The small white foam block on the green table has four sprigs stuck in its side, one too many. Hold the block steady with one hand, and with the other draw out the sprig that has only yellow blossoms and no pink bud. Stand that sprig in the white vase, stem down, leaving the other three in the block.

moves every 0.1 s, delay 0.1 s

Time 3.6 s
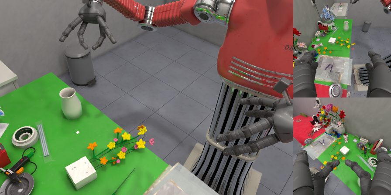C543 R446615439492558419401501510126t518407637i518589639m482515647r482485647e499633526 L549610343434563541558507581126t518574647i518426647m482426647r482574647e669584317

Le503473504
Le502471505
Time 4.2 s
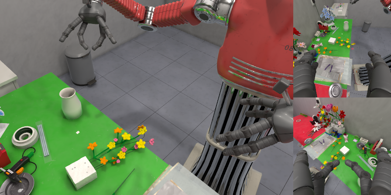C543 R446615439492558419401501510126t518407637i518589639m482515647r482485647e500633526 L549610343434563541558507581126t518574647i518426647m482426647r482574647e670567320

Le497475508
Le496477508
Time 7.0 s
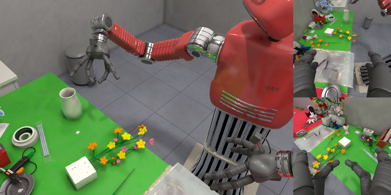C543 R446656438492558419401501510126t518407637i518589639m482515647r482485647e499679518 L549652342435563542558506581126t518574647i518426647m482426647r482574647e669620313

R500520501e499523497 L500520501e499530495
R501520500e500524497 L500520500e498530495
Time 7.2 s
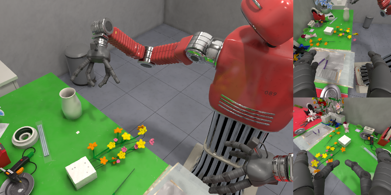C543 R446660438492558419401501510126t518407637i518589639m482515647r482485647e499684517 L549656342435563542558506581126t518574647i518426647m482426647r482574647e669626312

R501523500e501525497 L501522500e498532495
R500521500e500524497 L501520500e499530495
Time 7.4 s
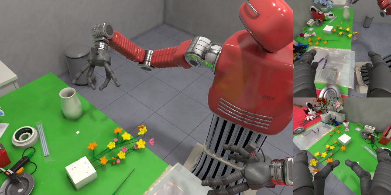C543 R446665438492559419401501510126t518407637i518589639m482515647r482485647e499689517 L549661342435563542558506581126t518574647i518426647m482426647r482574647e669633311

R500520501e499524496 L500520501e498530495
R500520501e499524496 L500520501e498531495
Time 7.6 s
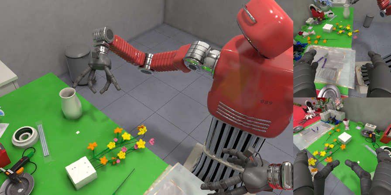C543 R446670438492559419401501510126t518407637i518589639m482515647r482485647e499694516 L549665342434563542558506581126t518574647i518426647m482426647r482574647e669639310

R500521501e501525496 L500522501e498532495
R501520500e500523497 L501520500e498530495
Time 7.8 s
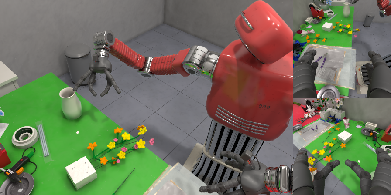C543 R446674438492559419401501510126t518407637i518589639m482515647r482485647e499699515 L549670342435563542558506581126t518574647i518426647m482426647r482574647e668645309

R501519500e499523497 L500518500e498529495
R500521501e499525496 L501521501e497532494
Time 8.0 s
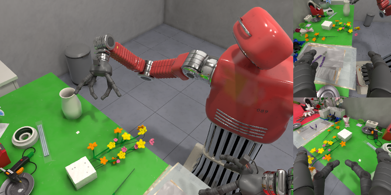C543 R446678438492559419401501510126t518407637i518589639m482515647r482485647e499703515 L549674342434563542558506581126t518574647i518426647m482426647r482574647e668651307

R500522501e500527495 L500523501e496536494
R501521500e500526495 L500521501e496535494
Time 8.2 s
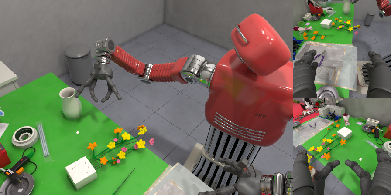C543 R446683438492559419401501510126t518407637i518589639m482515647r482485647e498709513 L549679342435563542558506581126t518574647i518426647m482426647r482574647e667658306

R501520500e500524495 L500519501e496534494
R500517501499500500500e499522496 L501516501e496532494
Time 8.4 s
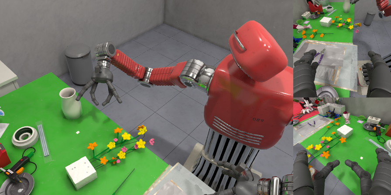C543 R446687438492559419401501510126t518407637i518589639m482515647r482485647e498714512 L549683342435563542558506581126t518574647i518426647m482426647r482574647e666665305

R500514501e497521496 L501514501e495531494
R501509501e497516496 L501509501499500500500e495525495
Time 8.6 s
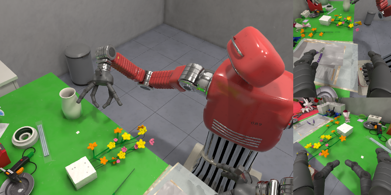C543 R446691438492558419401501510126t518407637i518589639m482515647r482485647e498718512 L549687342435563542558506581126t518574647i518426647m482426647r482574647e666672304

R501504501e498510496 L500504501e495519498
Re499504497 Le497511500
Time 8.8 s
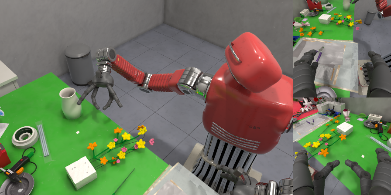C543 R446692438492558419401501510126t518407637i518589639m482515647r482485647e497720511 L549688342434563541558507581126t518574647i518426647m482426647r482574647e664676303

L501500501
hold
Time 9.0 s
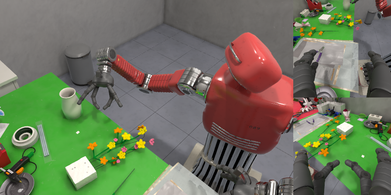C543 R446692438492558419401501510126t518407637i518589639m482515647r482485647e497721510 L549688343434563541558507581126t518574647i518426647m482426647r482574647e664677303

hold
R500499501 L500499501
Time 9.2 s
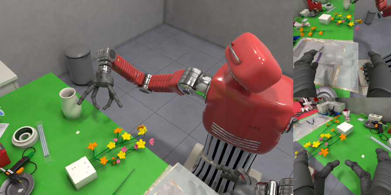C543 R446692438492558419401501510126t518407637i518589639m482515647r482485647e497721510 L549688343434563541558507581126t518574647i518426647m482426647r482574647e664677303

L500498501
R501498501e498502500 Le499503499
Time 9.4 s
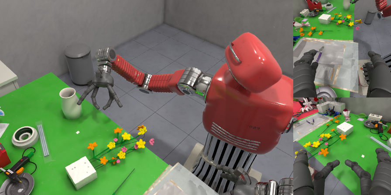C543 R446692439492558419401501510126t518407637i518589639m482515647r482485647e497721510 L549688343434563541558507581126t518574647i518426647m482426647r482574647e664677303

Re496504500 Le498505497
Re494505499 Le497507496
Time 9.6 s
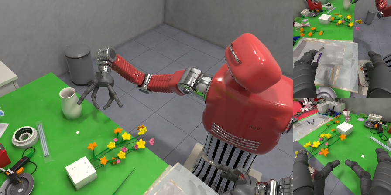C543 R446692439492558419401501510126t518407637i518589639m482515647r482485647e496721510 L549688343434563541558507581126t518574647i518426647m482426647r482574647e664678303

R500498500e493506499 Le496508496
Re491507498 L501497501e495510495
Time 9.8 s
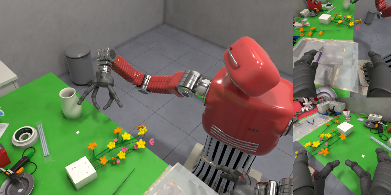C543 R446692439492558419401501510126t518407637i518589639m482515647r482485647e495722510 L549688343434563541558507581126t518574647i518426647m482426647r482574647e663679302

R500498501e490508498 Le494511494
Re489508498 Le494511493
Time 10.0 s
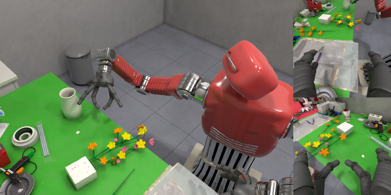C543 R446692439492558419401501510126t518407637i518589639m482515647r482485647e493724510 L549688343435563541558507581126t518574647i518426647m482426647r482574647e662681301

Re489509497 Le493512493
Re489509496 Le492513493
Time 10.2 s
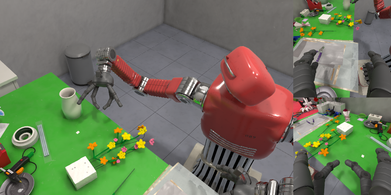C543 R446692439492558419401501510126t518407637i518589639m482515647r482485647e490725509 L550687343435563541558507581126t518574647i518426647m482426647r482574647e660684299

Re489508496 Le492512493
Re490508497 Le493512493
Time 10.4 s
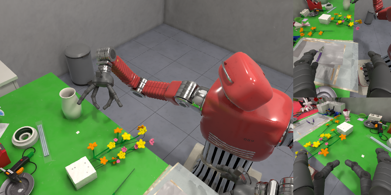C543 R446692439492558419401501510126t518407637i518589639m482515647r482485647e488727508 L549687343434563541558507581126t518574647i518426647m482426647r482574647e659686298

Re490508496 L500499501e492511493
R501499500e490508496 Le492511494
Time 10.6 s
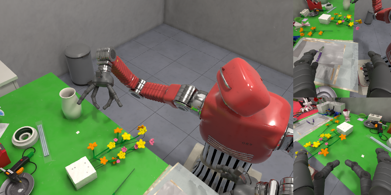C543 R446692439492558419401501510126t518407637i518589639m482515647r482485647e486728508 L549687343434563541558507581126t518574647i518426647m482426647r482574647e657689296

Re491507496 L500500501e493510494
R500500500e493506497 L500500500e495509495
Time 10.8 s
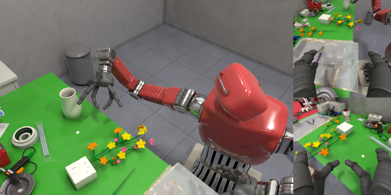C543 R446692439492558419401501510126t518407637i518589639m482515647r482485647e484730507 L549688343435563541558507581126t518574647i518426647m482426647r482574647e655691295

Re495504498 Le496506497
hold
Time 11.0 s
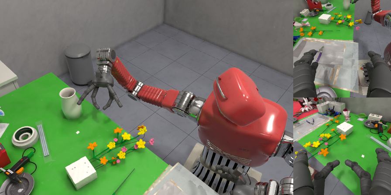C543 R446692438492558419401501510126t518407637i518589639m482515647r482485647e482730506 L549688343434563541558507581126t518574647i518426647m482426647r482574647e654692294

hold
hold
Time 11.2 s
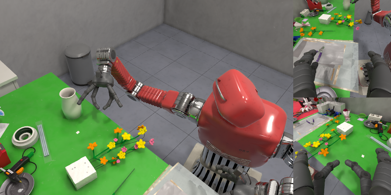C543 R446692438492558419401501510126t518407637i518589639m482515647r482485647e482730506 L549687343434563541558507581126t518574647i518426647m482426647r482574647e654692294

hold
hold
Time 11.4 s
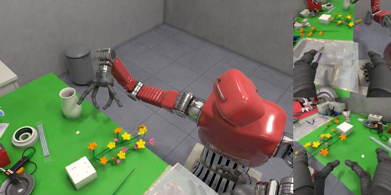C543 R446692438492558419401501510126t518407637i518589639m482515647r482485647e482730506 L549688343434563541558507581126t518574647i518426647m482426647r482574647e654692294

hold
R504498497500501500500 L492500501t500498500i500502500m500502500r500498500
R507497493501503499500 L482501501t500495500i500505500m500505500r500495500
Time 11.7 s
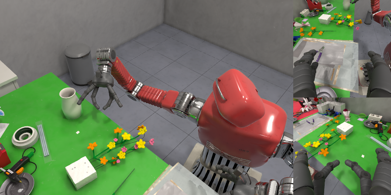C543 R446692438492558419401501510126t518407637i518589639m482515647r482485647e482730506 L549688343434563541558507581126t518574647i518426647m482426647r482574647e653692294

R510497488503504498500 L469501502501499501500t500492500i500508500m500508500r500492500
R512496486503505497500 L461501502t500490500i500510500m500510500r500490500
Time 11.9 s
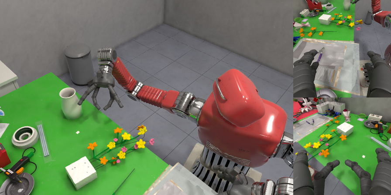C543 R448692436491559420401502513126t518407637i518589639m482515647r482485647e482730506 L544688343435563541558507581125t518570647i518430647m482430647r482570647e648692294

R515495483503506497500 L452502502501499501500t500497501i500504501m500504501r500496501
R517494480504507497500 L446503503501499501500t500491502i500516503m500516503r500484503
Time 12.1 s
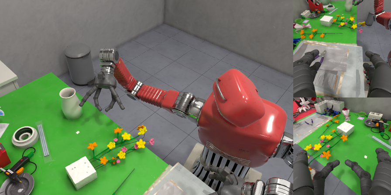C543 R450691433489561421401504517126t518407637i518589639m482515647r482485647e481728506 L536689343434562542557506582112t518564647i518436647m482436647r482564647e639692294

R519494476505509496500 L445503504502499501500t500503500i500501500m500501500r500499500e454496505
R521494473506511495500 L444502505502498502500t500500499i500501499m500501499r500499499
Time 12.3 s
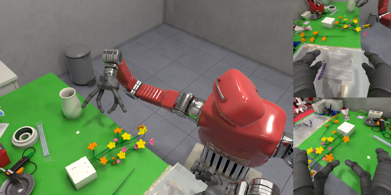C543 R454690429486564424403505522126t518407637i518589639m482515647r482485647e479724506 L524690344434562542557505582104t518561648i518442649m482442649r482558649e629691295

R521496471506512495500 L445502505t500500499i500496498m500496498r500504498
R521496470507514495500 L445503506501498502500t500495500i500505500m500505500r500495500
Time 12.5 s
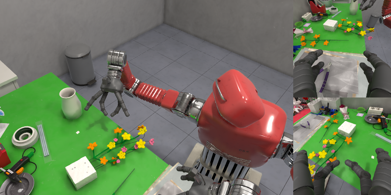C543 R458689423482568429405508531126t518407637i518589639m482515647r482485647e476719504 L513690345433561542556504583108t518564647i518440648m482440648r482560648e620690297

R519499471507515495500 L445503507502498502500t500485501i500521501m500521501r500479501
R516500472507516495500 L445503507502498502500t500497500i500502500m500502500r500498500
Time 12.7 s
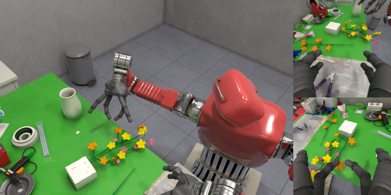C543 R462689417477572434409509541126t518407637i518589639m482515647r482485647e472712502 L501691346432560542555504583102t518560647i518442647m482442647r482558647e610690300

R513503474506516496500 L445503509502498502500t500503499i500493499m500493499r500507499
R510505477506517496500 L444504511502498502500
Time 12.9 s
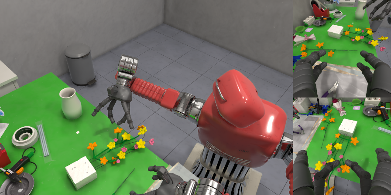C543 R465690411473576441415509552126t518407637i518589639m482515647r482485647e468704498 L490692347431558543554503584089t518555648i518450648m482450648r482550648e600690304

R505506483505515496500 L446504512502498502500i500493499m500493499r500507499
R502506486504514497500 L446504514503498502500
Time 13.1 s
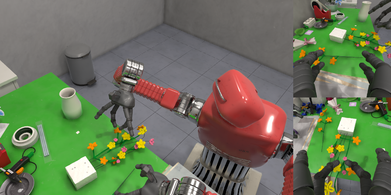C543 R466691407468579448422509562126t518407637i518589639m482515647r482485647e465698494 L478693350430557543554502584103t518560647i518441647m482441647r482559647e591690310

R500507490503512498500 L453504514503497502500
R500507492503510499500 L459504515502497503500
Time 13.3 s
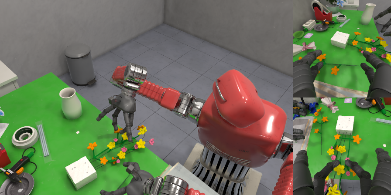C543 R466693404465581453428509569126t518407637i518589639m482515647r482485647e464695491 L467694352429556543553501585105t518560647i518440647m482440647r482560647e583691317

R499505494503508499500 L471502512501498502500
R498504496502506499500 L480501510501499502500
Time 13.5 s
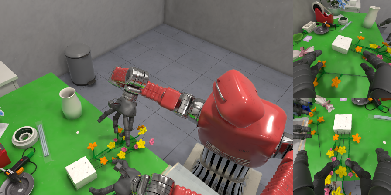C543 R466695403463582458433508574126t518407637i518589639m482515647r482485647e463693489 L460695355428554543551501586105t518560647i518440647m482440647r482560647e578691322

L490500506501499501500
hold
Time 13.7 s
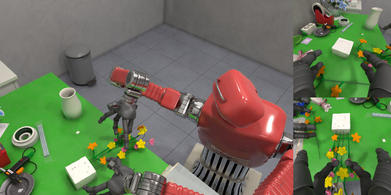C543 R465696402462583460436507576126t518407637i518589639m482515647r482485647e462692489 L456696357427553543551500586105t518560647i518440647m482440647r482560647e576691324

hold
L501498500
